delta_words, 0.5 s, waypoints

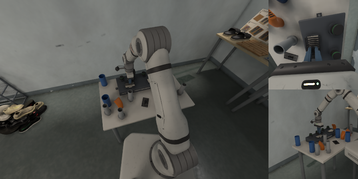R -38 638 587, 0 100 -1, -21 1 98, 11. Base. Camera 753, 0 79 62, 100 0 0

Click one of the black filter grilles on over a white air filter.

R left 2 down 15 away 3 ccw 3 close 11 B500500500
